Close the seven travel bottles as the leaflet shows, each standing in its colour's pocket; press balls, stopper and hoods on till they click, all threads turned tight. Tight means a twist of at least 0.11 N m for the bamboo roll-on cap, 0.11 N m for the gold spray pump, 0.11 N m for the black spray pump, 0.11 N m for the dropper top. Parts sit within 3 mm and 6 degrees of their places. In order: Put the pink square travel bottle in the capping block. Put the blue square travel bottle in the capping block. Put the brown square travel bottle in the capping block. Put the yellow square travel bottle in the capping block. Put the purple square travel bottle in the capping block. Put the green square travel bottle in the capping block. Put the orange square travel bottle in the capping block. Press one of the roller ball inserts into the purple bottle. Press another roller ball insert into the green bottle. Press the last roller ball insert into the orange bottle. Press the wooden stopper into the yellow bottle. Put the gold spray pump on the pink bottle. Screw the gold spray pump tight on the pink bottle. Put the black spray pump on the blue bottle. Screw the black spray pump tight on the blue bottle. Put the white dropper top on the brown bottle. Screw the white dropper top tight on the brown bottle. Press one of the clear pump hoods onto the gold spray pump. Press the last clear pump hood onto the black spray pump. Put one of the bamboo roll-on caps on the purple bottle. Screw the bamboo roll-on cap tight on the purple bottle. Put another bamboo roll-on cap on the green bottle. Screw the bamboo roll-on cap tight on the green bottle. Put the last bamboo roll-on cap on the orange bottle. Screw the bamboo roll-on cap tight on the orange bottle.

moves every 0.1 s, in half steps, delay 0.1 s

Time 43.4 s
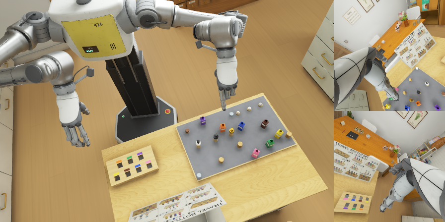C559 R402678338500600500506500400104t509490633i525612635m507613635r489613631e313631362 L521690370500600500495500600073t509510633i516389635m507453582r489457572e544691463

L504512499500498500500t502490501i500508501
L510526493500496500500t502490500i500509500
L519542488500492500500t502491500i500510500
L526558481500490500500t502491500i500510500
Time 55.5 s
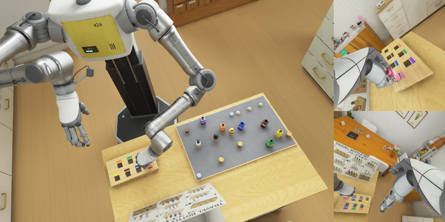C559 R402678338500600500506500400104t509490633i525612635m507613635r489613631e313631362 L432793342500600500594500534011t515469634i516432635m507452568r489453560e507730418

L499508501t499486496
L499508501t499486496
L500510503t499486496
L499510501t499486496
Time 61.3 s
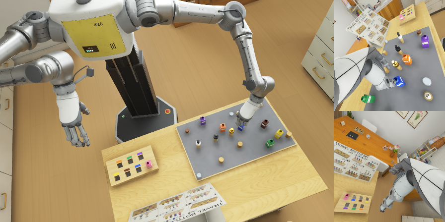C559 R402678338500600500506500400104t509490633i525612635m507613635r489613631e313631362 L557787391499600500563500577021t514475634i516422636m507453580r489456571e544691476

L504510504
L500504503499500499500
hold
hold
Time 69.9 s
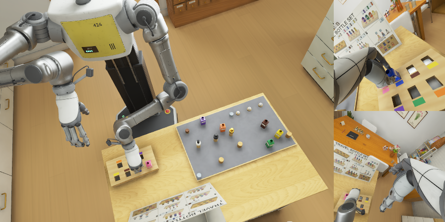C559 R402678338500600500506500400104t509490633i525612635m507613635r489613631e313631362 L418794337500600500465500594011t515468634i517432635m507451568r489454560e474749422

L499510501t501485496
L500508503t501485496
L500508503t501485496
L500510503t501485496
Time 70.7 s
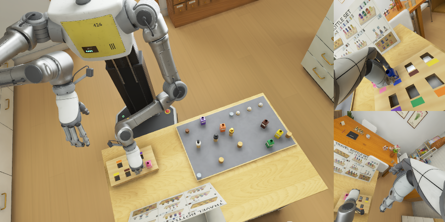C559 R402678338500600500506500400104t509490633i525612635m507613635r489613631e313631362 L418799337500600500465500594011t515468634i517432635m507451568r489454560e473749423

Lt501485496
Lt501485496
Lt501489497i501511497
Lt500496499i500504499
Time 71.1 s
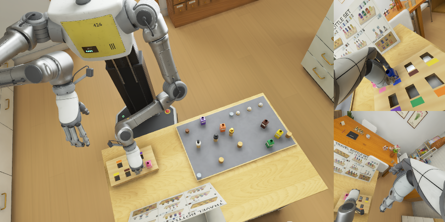C559 R402678338500600500506500400104t509490633i525612635m507613635r489613631e313631362 L418799337500600500465500594011t515468634i517432635m507451568r489454560e473749423

L500496503t500501500i500499500
hold
L500494500t500501500
L500488500i500499500
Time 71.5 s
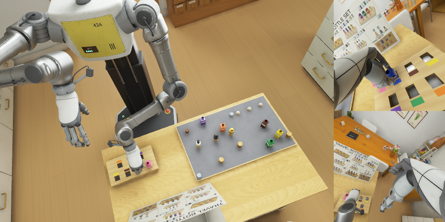C559 R402678338500600500506500400104t509490633i525612635m507613635r489613631e313631362 L418799337500600500465500594014t515470634i517430636m507451568r489454560e473749423

L499480501t499503500i500497500
L500468503t499506500i500493500m500501504r500501503e506494489
L504456504t499505500m500501506r500501506e510492488
L522448509m499500506r500501506e523492495
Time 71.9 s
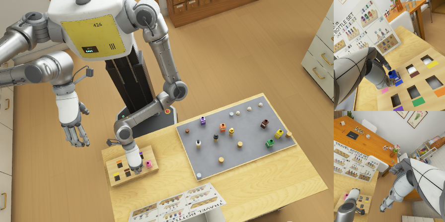C559 R402678338500600500506500400104t509490633i525612635m507613635r489613631e313631362 L418794337500600500465500594020t514475634i517425636m507452570r489454562e474749422

L548448516500498500500m499500507r500501506e538492508
L578460528500494500500m500500506r500501505e559492527
L601476537501492499500m500501504r500501504e572492542
L612490540501492499500m500500502e579490552
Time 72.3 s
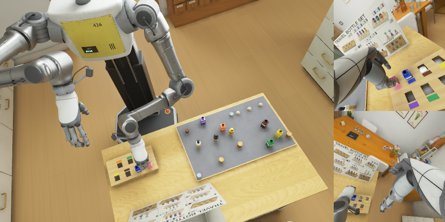C559 R402678338500600500506500400104t509490633i525612635m507613635r489613631e313631362 L430785341499600500462500593023t514476634i517422636m507453579r489456570e482747425

L613496539500494500500e579484558
L613498539500494500500m500500501e577480559
L613498539501492499500e573474560
L611498539501492499500i499501500e570470560
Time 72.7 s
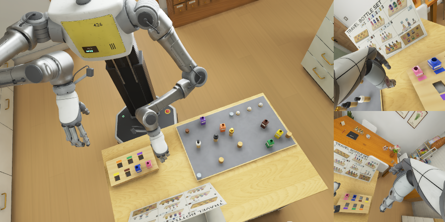C559 R402678338500600500506500400104t509490633i525612635m507613635r489613631e313631362 L453784348499600500458500591022t514476634i517422636m507453580r489456571e498745437

L611496539500492500500e569466562
L611498539500492500500e566464561
L612496537499492499500e563458561
L611496539499492499500e558452561
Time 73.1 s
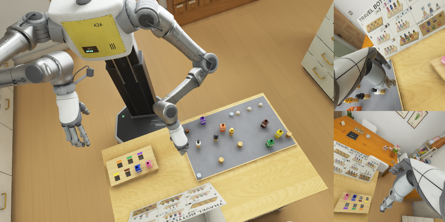C559 R402678338500600500506500400104t509490633i525612635m507613635r489613631e313631362 L477784356499600500453500588022t514476634i516423636m507453580r489456571e513738451

L611498539501494499500
L611496539501494499500
L611496539500492500500
L611496542499492499500e542444554
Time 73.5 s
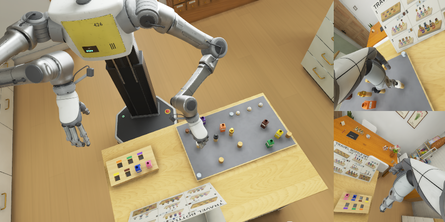C559 R402678338500600500506500400104t509490633i525612635m507613635r489613631e313631362 L500784364499600500449499586022t514476634i516423636m507453580r489456571e525727464

L612496540499492499500e540442548
L611496539499492499500e534444545
L609496537500492500500
L611496539501492499500
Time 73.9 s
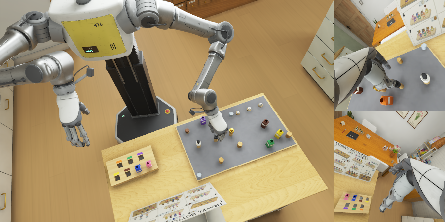C559 R402678338500600500506500400104t509490633i525612635m507613635r489613631e313631362 L524783371499600500444500583022t514476634i516423636m507453580r489456571e533715475

L609496540499492499500
L609496540499492499500e518452527
L609496540499494499500e518450519
L611496539500494497500
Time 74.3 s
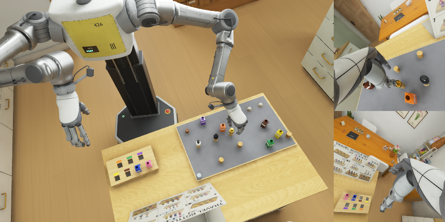C559 R402678338500600500506500400104t509490633i525612635m507613635r489613631e313631362 L547783379499600500440500580022t514476634i516423636m507453580r489456571e538704483

L611496539500492497500
L611496539500492500500
L609498540500492500500
L597502535499494499500
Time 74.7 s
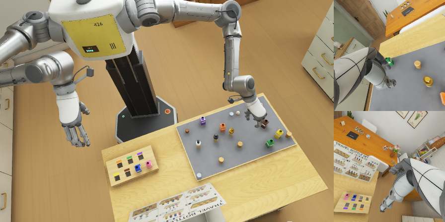C559 R402678338500600500506500400104t509490633i525612635m507613635r489613631e313631362 L570783386499600500436499577022t514476634i516423636m507453580r489456571e541695486

L584508531500494497500
L564516525500494497500
L546518517
L524518511
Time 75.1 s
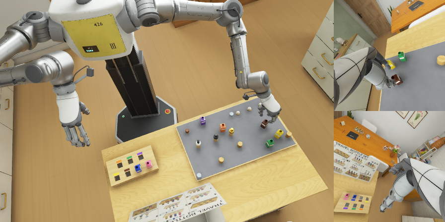C559 R402678338500600500506500400104t509490633i525612635m507613635r489613631e313631362 L587786392499600500433500574022t514476634i516423636m507453580r489456571e542693484

L508514506
L500508503
hold
hold
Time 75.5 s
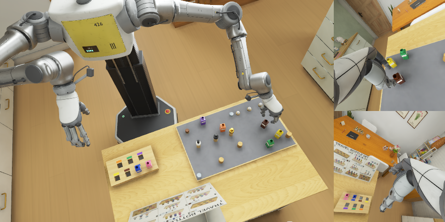C559 R402678338500600500506500400104t509490633i525612635m507613635r489613631e313631362 L589789393500600500433500574022t514476634i516423636m507453580r489456571e541695483

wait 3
L496496501
hold
L497496503
hold
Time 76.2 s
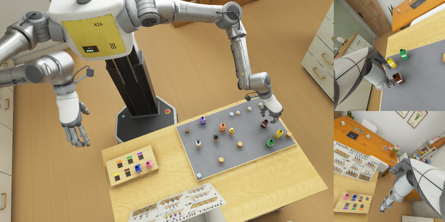C559 R402678338500600500506500400104t509490633i525612635m507613635r489613631e313631362 L589789393500600500433500574022t514476634i516423636m507453580r489456571e541696483

hold
L497506503500498500500
L496518504
L494530503500498500500
L497536503
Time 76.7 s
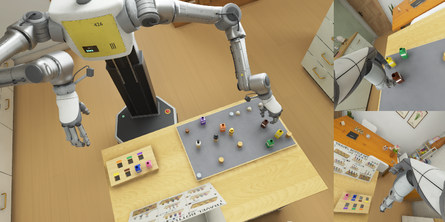C559 R402678338500600500506500400104t509490633i525612635m507613635r489613631e313631362 L589791393500600500432500574022t514476634i516423636m507453580r489456571e540697483

L499534501
L497528503
L497518503
L497510503
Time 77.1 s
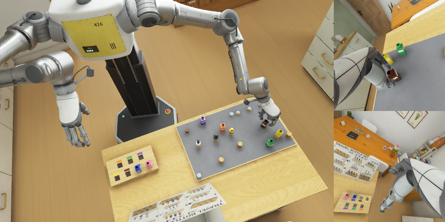C559 R402678338500600500506500400104t509490633i525612635m507613635r489613631e313631362 L589799393500600500432500573022t514476634i516423636m507453580r489456571e538704481

hold
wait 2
L499500501t501496500i500505500
Lt501494500i500506500
L499500501i500506500
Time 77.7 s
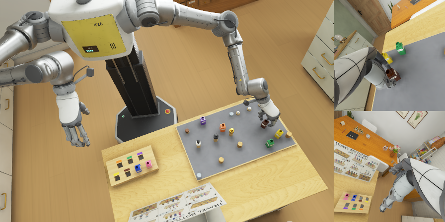C559 R402678338500600500506500400104t509490633i525612635m507613635r489613631e313631362 L589800393500600500432500573021t514475634i516424636m507453580r489456571e537705481

Lt501495500i501507500
L497498503t501495500i501507500
Lt500498500i500502500
Lt500495499i500507498m500500499
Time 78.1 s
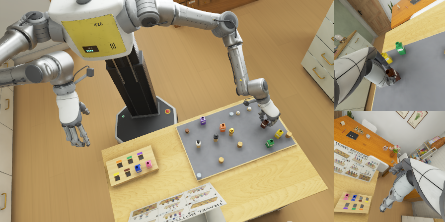C559 R402678338500600500506500400104t509490633i525612635m507613635r489613631e313631362 L589800393500600500432500573012t515470635i517431636m507453580r489456571e537706481

Lt501490497i502512496m500500497r500500497
Lt501485496i502516495m500500496
Lt501485495r500500497
L499490501t501484495i502515495m500500497r500500497
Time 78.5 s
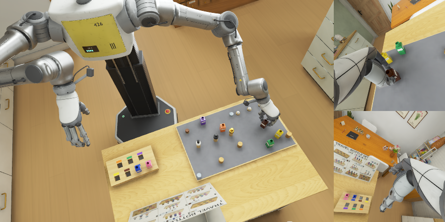C559 R402678338500600500506500400104t509490633i525612635m507613635r489613631e313631362 L589800393500600500432500573011t515469634i517432636m507453577r489456568e537706481

L497482503t501484495m500500497r500500497e508482500
L497466503t501485496m500500497r500500497
L496450501t501485496m500500497r500499497
L494432500t501485496m500500497r500499497
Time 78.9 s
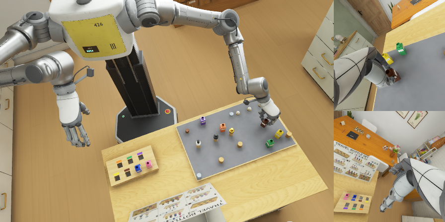C559 R402678338500600500506500400104t509490633i525612635m507613635r489613631e313631362 L589797393500600500432500573010t515469634i516432636m507453574r489456565e539703482

L486422497t501485496m500500497r500499497
L461420487500502500500t501485496m500500497r500499498
L431428480500504500500t501485496m500499497r500499499
L409448473501506501500t501485496r500498499
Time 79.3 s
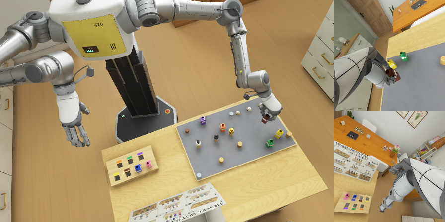C559 R402678338500600500506500400104t509490633i525612635m507613635r489613631e313631363 L585783392500600500432500574010t515469634i516432636m507453570r489455561e542691485

L395470467500508503500t501485496e502498496
L389488464499508501500t501485496e498518489
L389496464500508500500t501485496
L389498464501508501500t501485496
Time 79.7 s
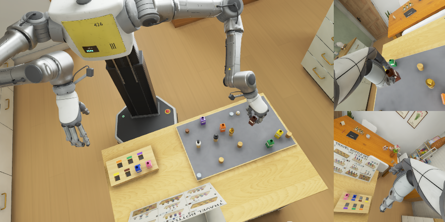C559 R402678338500600500505500400104t509490633i525612635m507613635r489613631e313631362 L565776385500600500436500577011t515469634i516432636m507452568r489453560e542690487

L389498464500506503500t501485496
L388498465499506501500t501485496
L389498467500508500500t501485496
L389498467500508500500t501485496e487548457
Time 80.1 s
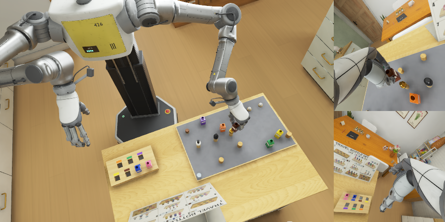C559 R402678338500600500505500400104t509490633i525612635m507613635r489613631e313631362 L543776378500600500439500579011t515469634i516432636m507452568r489453560e540699483

L391498466501508501500t501485496
L391498466501508501500t501485496
L391498466500506500500t501485496
L391498466499506501500t501485496
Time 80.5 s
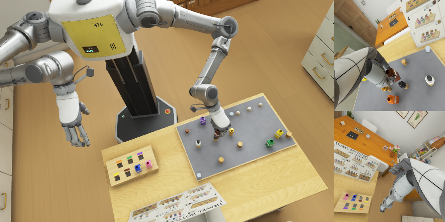C559 R402678338500600500505500400104t509490633i525612635m507613635r489613631e313631363 L520776370500600500444500583011t515469634i516432636m507452568r489453560e536710474

L389498464499508501500t501485496e465556437
L388498465501508501500t501485496e462552431
L388498465501508501500t501485496e455554429
L391498466500508500500t501485496e450556429
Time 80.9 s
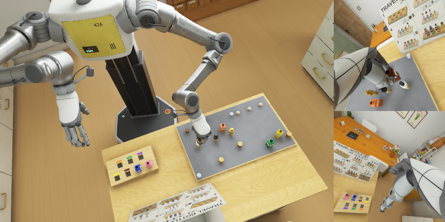C559 R402678338500600500505500400104t509490633i525612635m507613635r489613631e313631362 L498776363500600500448500585011t515469634i516432636m507452568r489453560e529722462

L391498466500508500500t501485496e446552428
L391498466500506500500t501485496e440548427
L389498467500506503500t501485496e436542426
L389498467500508503500t501485496e431538427
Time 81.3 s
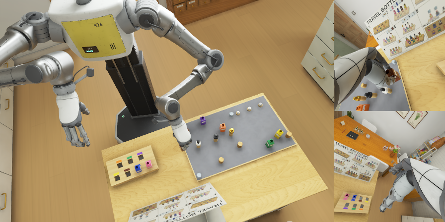C559 R402678338500600500505500400104t509490633i525612635m507613635r489613631e313631362 L476776355500600500452500588011t515469634i516432636m507452568r489453560e518733448

L391498466500508500500t501485496e429534427
L389498464500508500500t501485496e426528427
L391498466500506500500t501485496e423522430
L389498467499506501500t501485496e421518431
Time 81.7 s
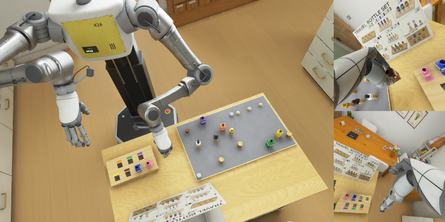C559 R402678338500600500505500400104t509490633i525612635m507613635r489613631e313631362 L453777348500600500457500590011t515469634i516432636m507452568r489453560e503740434

L389498467499506501500t501485496e420514435
L392498467500508500500t501485496e418510437
L391500466500508500500t501485496e416504439
L394508466499508501500t501485496e417500447
